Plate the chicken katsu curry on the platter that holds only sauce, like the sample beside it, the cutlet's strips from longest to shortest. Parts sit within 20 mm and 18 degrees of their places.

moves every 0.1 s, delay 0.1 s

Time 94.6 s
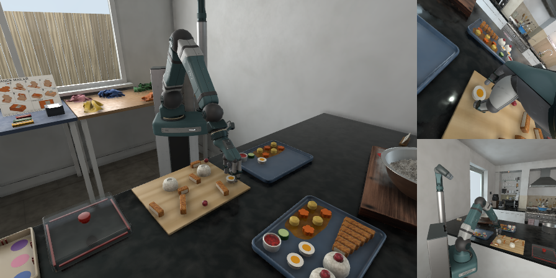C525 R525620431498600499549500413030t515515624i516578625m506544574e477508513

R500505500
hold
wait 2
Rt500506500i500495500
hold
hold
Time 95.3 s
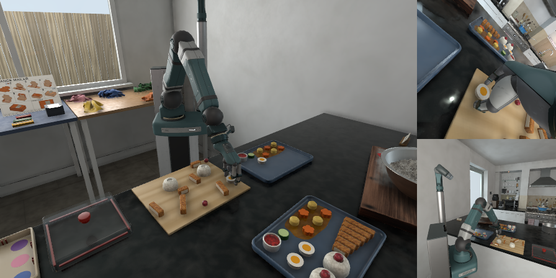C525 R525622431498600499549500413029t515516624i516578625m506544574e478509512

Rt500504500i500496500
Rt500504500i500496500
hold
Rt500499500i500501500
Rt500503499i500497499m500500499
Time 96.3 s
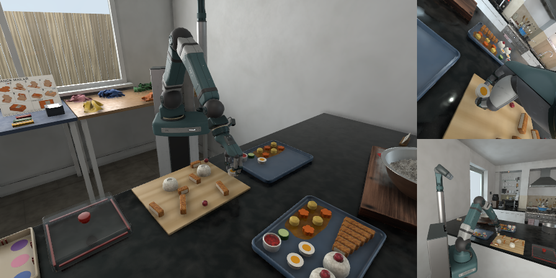C525 R527614434498600499552500414019t515523624i515571625m507544571e476506516

R547493547500487500500t500503500
R546501547501487500500
R540503540501489500500
R528503529500492500500
R515501515
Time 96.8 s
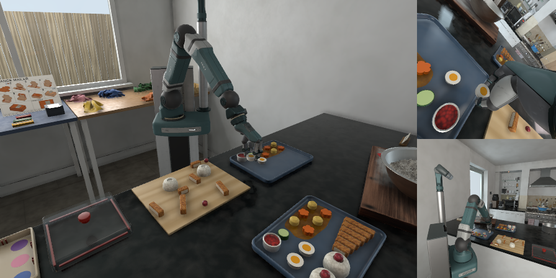C525 R549612456498600498569500428019t515523624i515571625m507544568e481503526

hold
hold
R501500501500500500500
hold
R500502500
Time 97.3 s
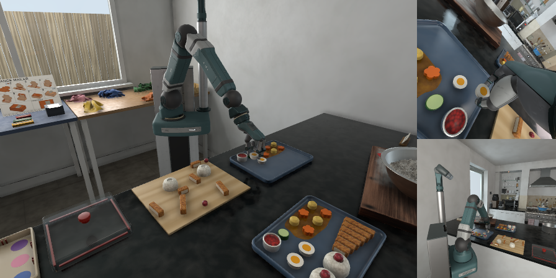C525 R550612457499600498570500428019t515523624i515571625m507544568e481503526

R500510500
R500518500
R500523500
R499523500
R499515500
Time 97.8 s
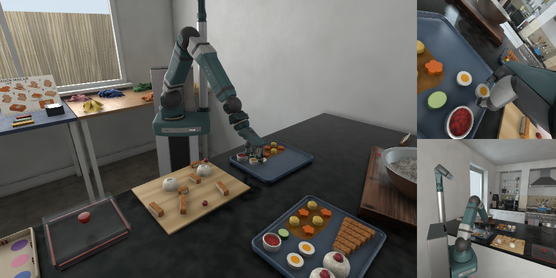C525 R550620457499600499570500428019t515523624i515571625m507544568e485506522

R500507500
hold
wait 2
Rt500502500i500498500
Rt499500500i500499500
Rt500498500i500502500
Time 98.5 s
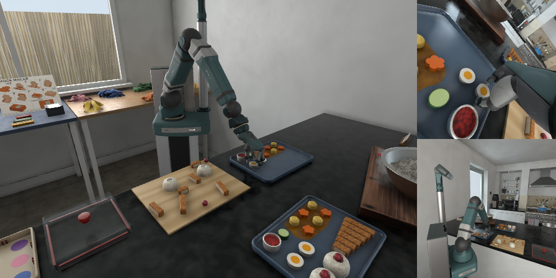C525 R550622457499600498570500428020t515523624i515571625m507544568e486507521

Rt500496500i500504500
hold
Ri500502500m500500501
Rm500500503
Rt500499500m500500504
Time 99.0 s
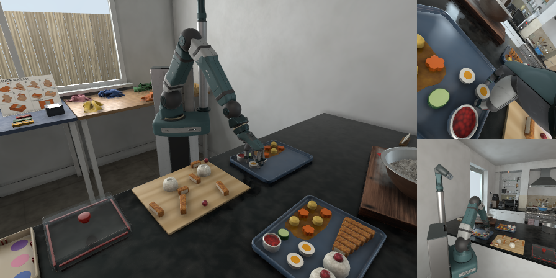C525 R550622457499600498570500428025t515519625i515575625m507544569e486507521

Rm500500504
hold
R499493500m500500502
R499481500
R490472496500502500500
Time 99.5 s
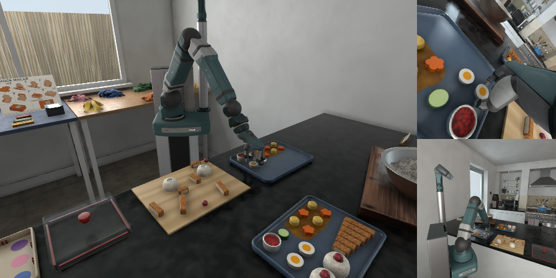C525 R550619457499600498570500428026t515519624i515575625m507544574e484505523

R473470490499504501500
R455477483499507501500
R443488478499509502500
R438497476499510502500
R437500475498511503500
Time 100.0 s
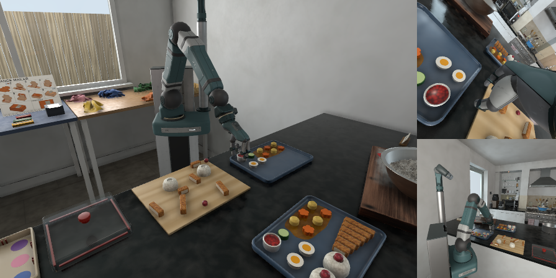C525 R531609450497600497561500421026t515519624i515575625m507544574e475500528

R435499474498511503500
R434499474498511503500
R434500474498512503500
R434500474499512503500
R433500474499512503500
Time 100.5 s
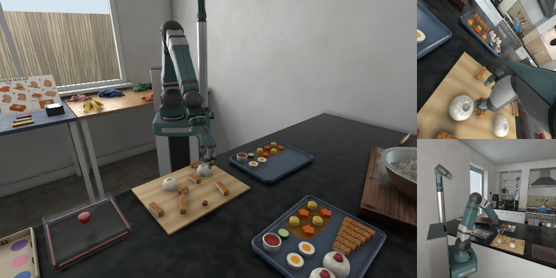C525 R499609438492600495544499410026t515519624i515575625m507544574e465499527

R433500474499511503500
R439500476499510503500
R449500480499508503500
R464500486499505502500
R481500493
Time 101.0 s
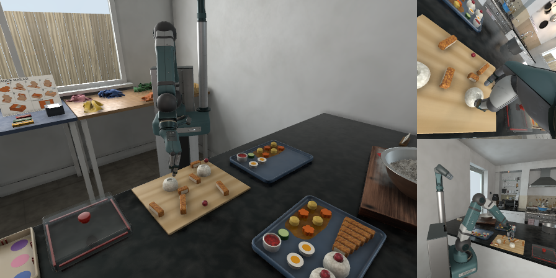C525 R469609426487599496527500404026t515519624i515575625m507544574e458500522

hold
R497500500500500500500
hold
R501506499t500488500i500512500
R504516498500499500500
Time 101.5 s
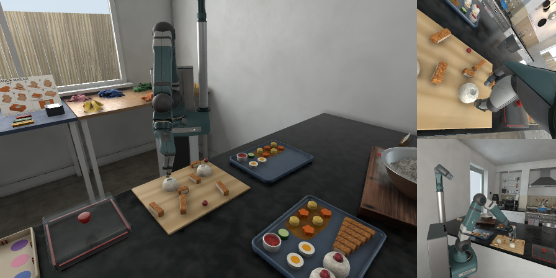C525 R467609425486599496527500404026t515518625i515575625m507544574e458500522

R505525497
R503528498
R501523500
R500513501
R500505500
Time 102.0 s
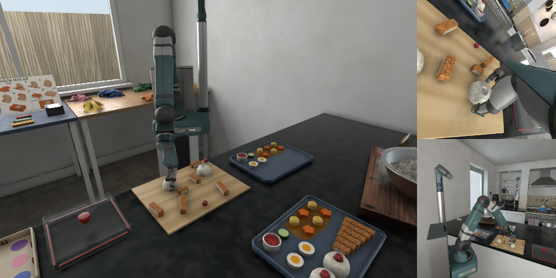C525 R469621424486599496528500404043t515507624i515587625m507544574e459504514

hold
hold
hold
Rt500505500i500495500
hold
Ri500495500
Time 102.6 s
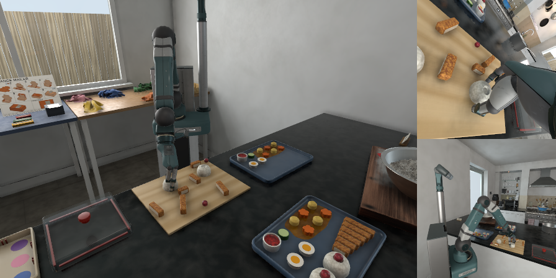C525 R469621424486599496528500404039t515510625i515583625m507544574e459504513

Rt500504500i500495500
Ri500495500
Rt500503500i500495500
Rt500503500i500499500
Ri500497500m500500499
R500493500m500500497
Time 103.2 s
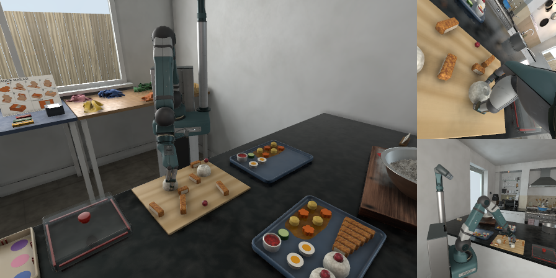C525 R469621424486599496528500404033t515513625i515579625m507544574e459504513

R500480500t501503500i501495500
R512471503500497500500t501504500m500500497
R532470508500493500500m500500497
R552479512500489500500t500505499i500496499
R564491514500486500500m500500498
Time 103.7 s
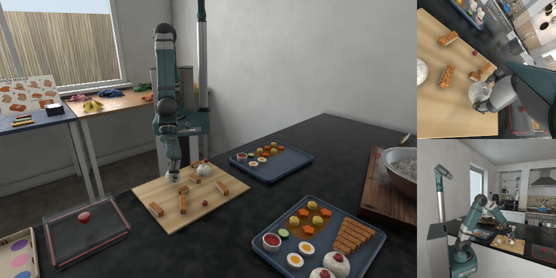C525 R474612426486599495532500405032t515513625i516577626m507544570e460501520

R568500515500485500500
R570502515500485500500
R572502516500485500500
R573502517500485500500
R572503517500485500500
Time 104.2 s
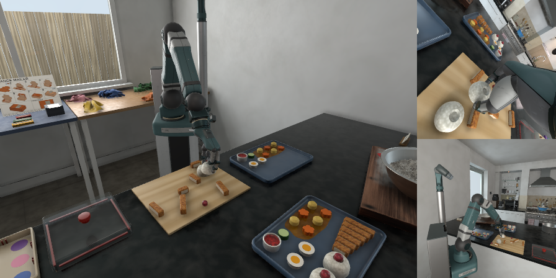C525 R508609433488599492556500417032t515514624i515577625m507544568e469501522

R572503517500486500500
R573502517500487499500
R573502517500487499500
R566502516500488500500
R556502514500490500500
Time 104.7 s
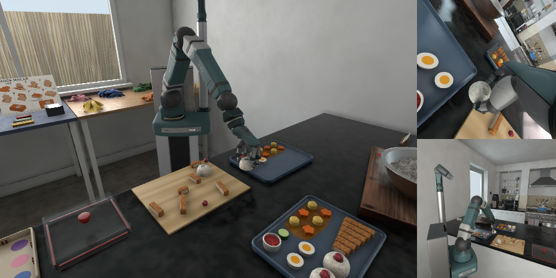C525 R544610441490599489575500433031t515514624i515577625m507544568e482506520

R538501510500494499500
R519501506
hold
hold
hold
